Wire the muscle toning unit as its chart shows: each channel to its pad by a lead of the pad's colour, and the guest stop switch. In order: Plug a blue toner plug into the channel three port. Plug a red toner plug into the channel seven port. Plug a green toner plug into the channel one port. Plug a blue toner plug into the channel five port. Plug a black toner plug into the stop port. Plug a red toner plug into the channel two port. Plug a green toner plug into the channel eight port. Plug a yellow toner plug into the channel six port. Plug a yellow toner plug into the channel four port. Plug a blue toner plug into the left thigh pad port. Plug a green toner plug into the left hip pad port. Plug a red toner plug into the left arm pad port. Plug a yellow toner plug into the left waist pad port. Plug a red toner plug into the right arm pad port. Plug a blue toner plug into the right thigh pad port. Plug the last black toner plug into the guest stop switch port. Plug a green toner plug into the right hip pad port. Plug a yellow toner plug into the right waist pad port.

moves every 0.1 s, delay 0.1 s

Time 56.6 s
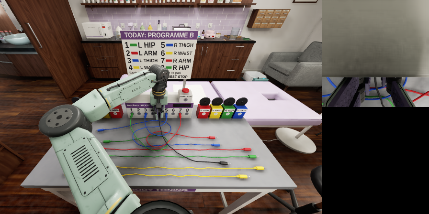C539 R494616374500600503600500500012e432565307 E500539

R500499499500500500506
hold
hold
R500496497
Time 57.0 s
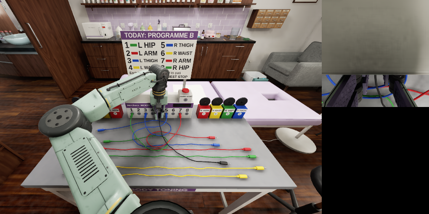C539 R494616374500600503600500500018e432565307 E500539

R502487493
R510480486500503500500
R523478479500508500500
R539482475500515500500
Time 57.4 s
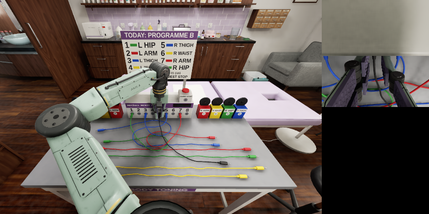C539 R497610370500600503600500497018e432562306 E500539

R551488473500521500500e519491516
R558496473499525500500e524494521
R561500474499526500500e530497525
R562503475500527500500e534501527
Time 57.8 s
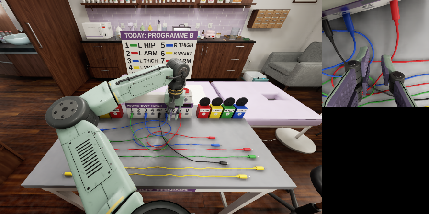C539 R518606359501600503594500466018e442560315 E500539

R561503475500527500500e538502527
R561503475500526499500e542502526
R561504475500526499500e545502524
R562504475500527499500e549500522
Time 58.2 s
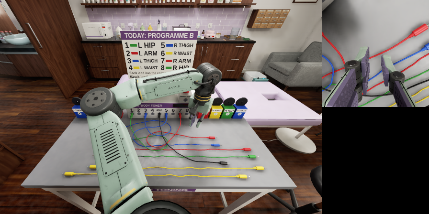C539 R541607350501600503578501437018e454560323 E500539

R561503476500526499500
R561503476500525499500
R561504475500526499500e558505514
R557504476500526499500e554503509
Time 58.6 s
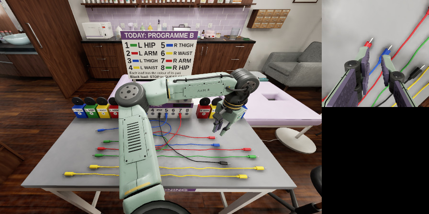C539 R571609338502600502544500410018e483561334 E500539

R552503479500526499500e550503505
R542502483500523499500e542504502
R531502488500519499500e531503500
R518501493500512499500
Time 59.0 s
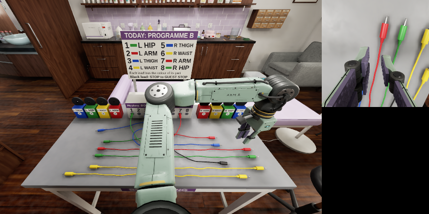C539 R591610330503600500510500400018e501562335 E500539

R508500497
hold
R500500500
hold
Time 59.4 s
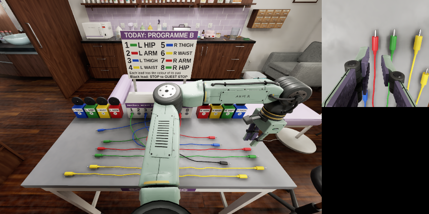C539 R594610329503600500502500400018e503563335 E500539

R500505500500500500500
R500514501500501500500
R500523501
R499528501
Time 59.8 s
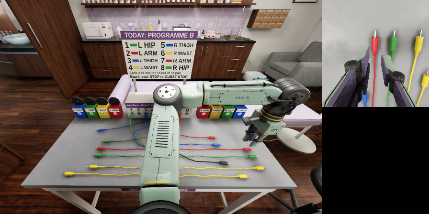C539 R594613329504600500501500400018e503564335 E500539

R499527500
R500520500e499506501
R500512500500501500500e498504501
R500504500e500500500
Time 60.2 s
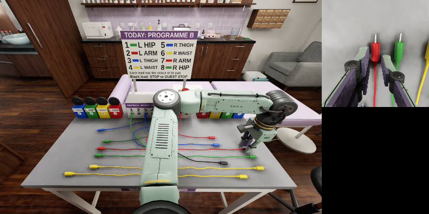C539 R594623329503600500501500400018e502569336 E500539

hold
R500500500
R500499500500500500482
hold
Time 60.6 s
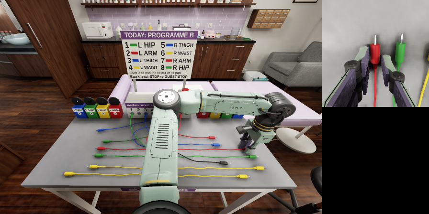C539 R594624329504600500500500400018e502569336 E500539

hold
hold
hold
hold
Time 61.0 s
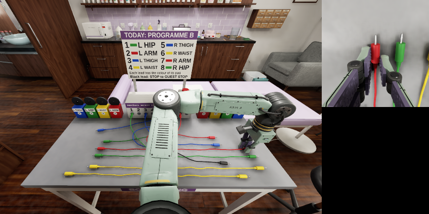C539 R594624329504600500500500400012e502569336 E500539

hold
hold
R499489501500498500500
R498477504500495500500
R491465512500488500500
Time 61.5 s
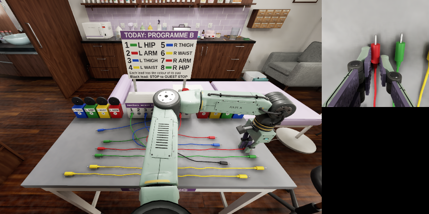C539 R594621329504600500502500400012e501567336 E500539

R483460522500480500500
R474460534500475500500e476476495
R466465542500473501500
R456472542500473501500
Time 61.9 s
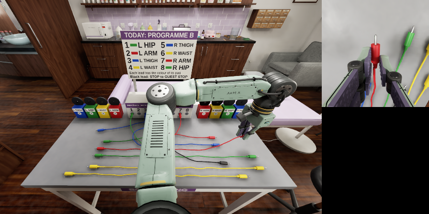C539 R585605340504600501532500405012e493559334 E500539

R448480536500473500500
R440488527500473500500e449492489
R434494519500473501500e445492485
R433499512500473501500e443496481
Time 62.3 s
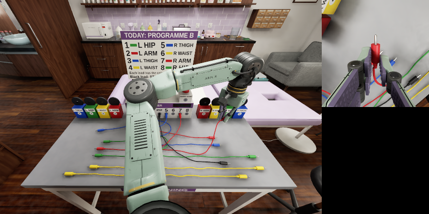C539 R563598354503600502566500425012e472556329 E500539

R432503507499473501500e443501478
R433505504499474501500e446502474
R432506503499474501500e448501470
R432506503499473501500e451502467
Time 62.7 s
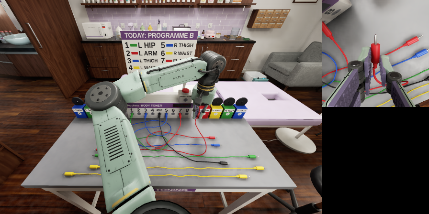C539 R537599356502600503588500452012e454556322 E500539

R431506503499473501500e453503464
R433506502499476500500e459503463
R433506503500480500500
R433506503500488501500
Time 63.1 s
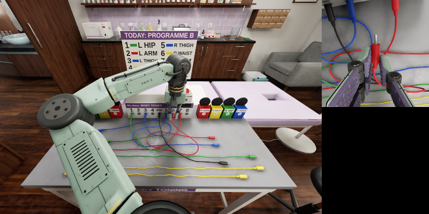C539 R505602357501600503600499492012e430558302 E500539

R432507505500495501500e471511465
R433511508e475512467
R438516511e481514474
R451522516
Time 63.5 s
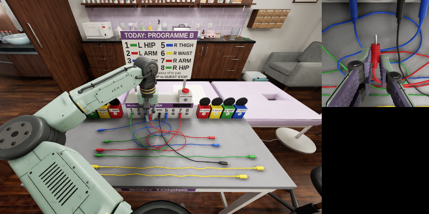C539 R480604359501600503600499499012e421562291 E500539

R466525520500500501500
R482523520
R494517515
R500509508
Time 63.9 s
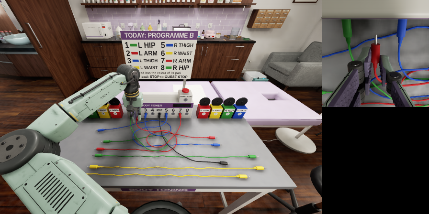C539 R464615367501600502600499500012e418570289 E500539

hold
R501500501
hold
hold
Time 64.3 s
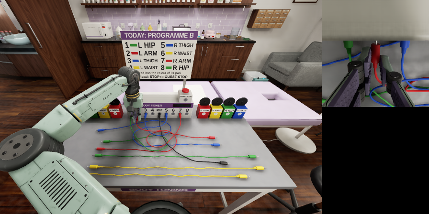C539 R464616368500600503600500499012e418570290 E500539

hold
hold
hold
R501500500
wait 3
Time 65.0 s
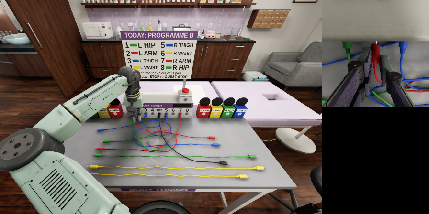C539 R464616368500600503600500499012e419570290 E500539

R499500504
R499500507
R500500509
R500500511
R500500514e507497511
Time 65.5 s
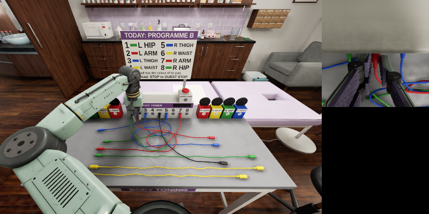C539 R464616371500600503600500499012e420570292 E500539

R500500516e507496510
R500500513
hold
hold
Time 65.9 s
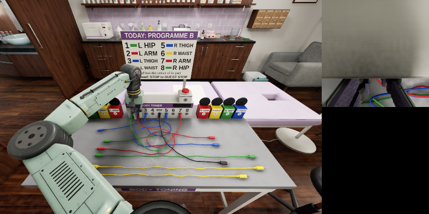C539 R464616375500600500600500499012e422569296 E500539

hold
R500500502
R500500499
R500500498
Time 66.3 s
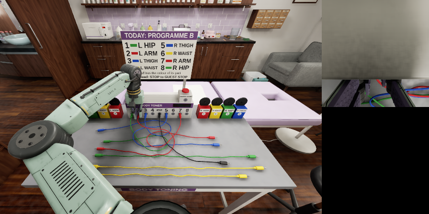C539 R464616374500600501600500500012e421569295 E500539

hold
hold
R500499499500500500514
R500499499500500500506
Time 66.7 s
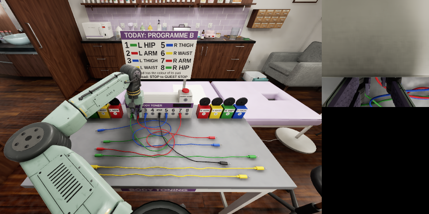C539 R464616374500600503600500500012e421569294 E500539

hold
hold
R499496497
R498487492
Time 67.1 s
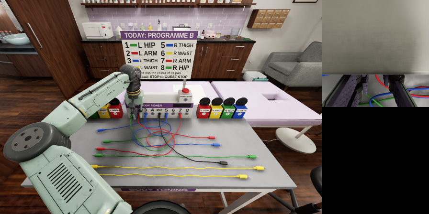C539 R464616374500600503600500500018e421569294 E500539

R494480482500494500500
R487479470501483500500e486487470
R478484459503472500500e481487456
R472491453503465501500e480491448
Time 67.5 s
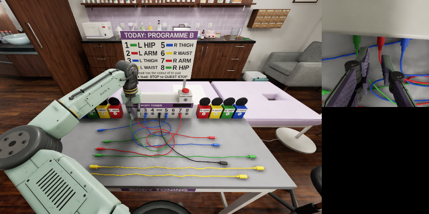C539 R460608364499600504599500516018e416565282 E500539

R468497451503462501500e482494443
R466502451502461501500e486495442
R466504451502461502500e490496442
R467506452502461502500e495496444
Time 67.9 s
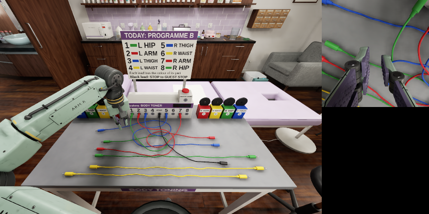C539 R449607347495600508580500559018e410563263 E500539

R468506454501460503500e498494447
R471505459501460503500e502492456
R476504467500463503500e504490467
R482503474500467503500e505490478
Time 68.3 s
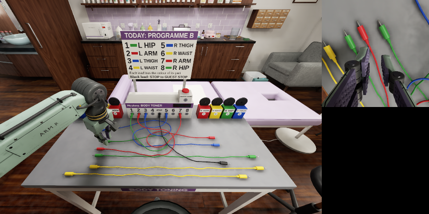C539 R436609328487599506535499594018e410561241 E500539

R488502483499476502500e504491487
R495501493499489501500e502494496
R499500499e500498500
hold
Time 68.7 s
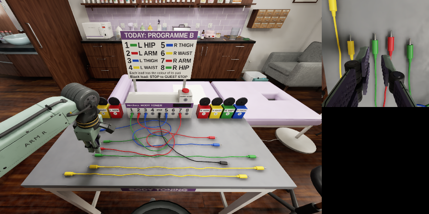C539 R430610320483599500502500600018e411557235 E500539

R500500500500500500500
R500505500
R500515500500499500500
R500524501
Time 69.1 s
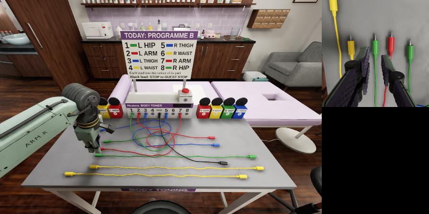C539 R430612320483599500501500600018e411559235 E500539

R500529501
R500526500
R500520500
R500512500
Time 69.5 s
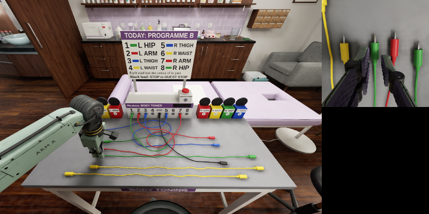C539 R430622320483599500501500600018e409563235 E500539

hold
hold
R500501500501499500482
hold
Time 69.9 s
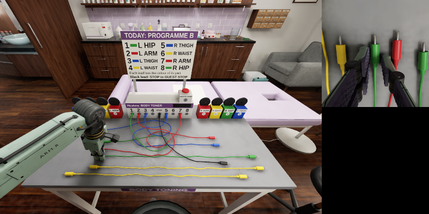C539 R430625320483599500501500600018e409565236 E500539

R500501500500500500500
hold
hold
hold
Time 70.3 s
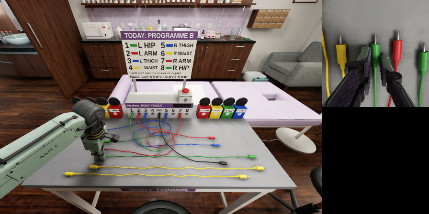C539 R430625320483599500500500600012e409565235 E500539

hold
hold
R500489501500502500500e502491500
R502478504500505500500
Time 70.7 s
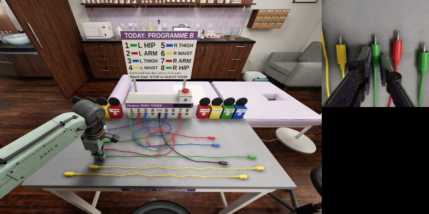C539 R430625320483599500500500600012e409564235 E500539

R506468512500513500500
R511463523500522500500
R518462536500527500500
R525465546500529500500e504486547
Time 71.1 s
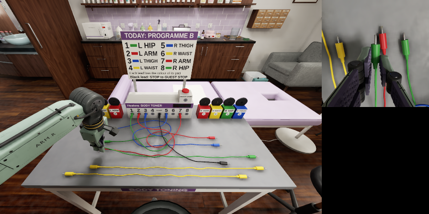C539 R434611327483599504524500597012e410559244 E500539

R533473547500529500500e506488551
R543478546500530500500e509489553
R551486536501529500500
R558493528501529500500
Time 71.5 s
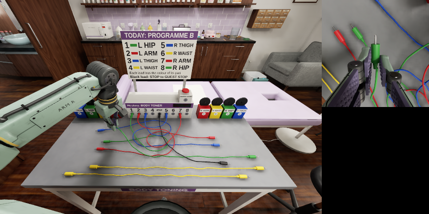C539 R446600344486599509557501582012e412555260 E500539

R563499519501529500500e512501542
R566503512500529499500e514501540
R566505507500529499500e516502539
R565506506500529499500e518504540
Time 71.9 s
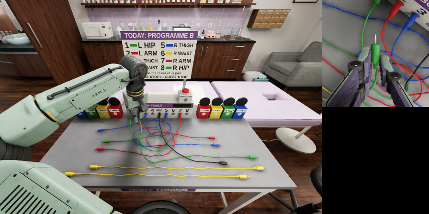C539 R475599354492599515589501546012e419555283 E500539

R566507505500529499500e522503541
R565507505500527499500
R565508505500520499500
R565509507500512499500e537499543
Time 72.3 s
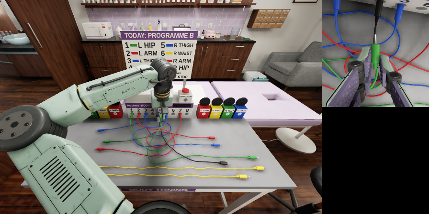C539 R503602356498599516600500508012e430556301 E500539

R563513510500506500500e542496541
R557516513e542499537
R544522518e535506530
R530525521
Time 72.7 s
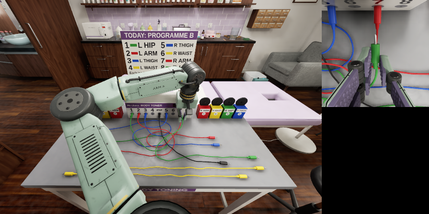C539 R526607360499599516600501499012e444555314 E500539

R514522519
R504517514
R499508508
hold
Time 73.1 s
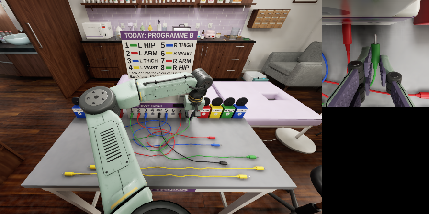C539 R534616367500599516600500499012e452559321 E500539

hold
hold
hold
R500501503
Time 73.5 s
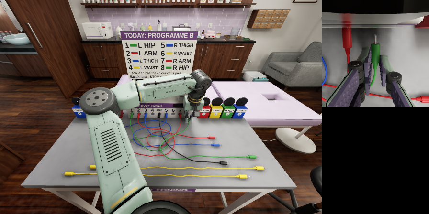C539 R534616368500599516600500500012e452560322 E500539

R500501506
R500500509
R500500511
R500501514
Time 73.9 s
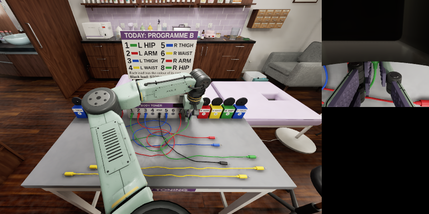C539 R534616371500599516600500500012e453561323 E500539

R500502516
R500502512
R500501509
Re503498501
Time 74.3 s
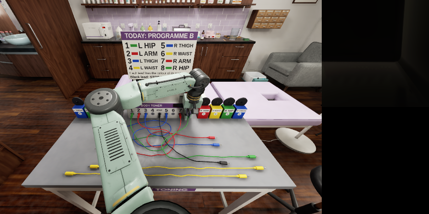C539 R534617374500598518600500500012e453561324 E500539

hold
hold
R500500503
R500499499
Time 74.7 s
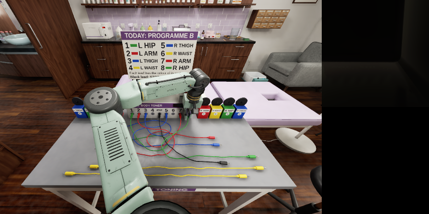C539 R534617374500598518600500500012e453560323 E500539

R500499498
hold
hold
hold
R500500499499500500514
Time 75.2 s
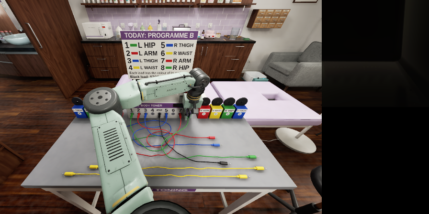C539 R534616374500598517600500500012e453560323 E500539

R500500499499500500506
hold
hold
R499495497
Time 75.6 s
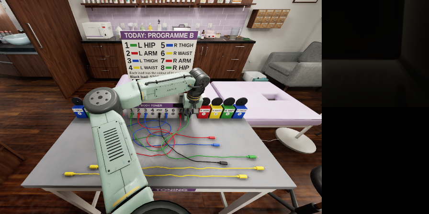C539 R534616373500599517600500500018e453560323 E500539

R498486492
R490480484
R476477476500501500500e476487480
R461482471500506500500e462492470
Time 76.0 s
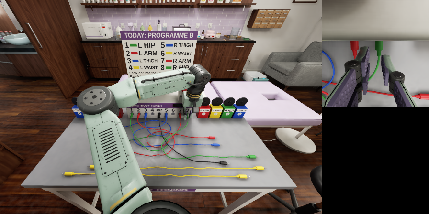C539 R529609367500599517600500500018e448557318 E500539

R450489467499514500500e451503461
R443496466499521500500e447514454
R439500467499525500500e446521447
R440502468499525500500e452527445
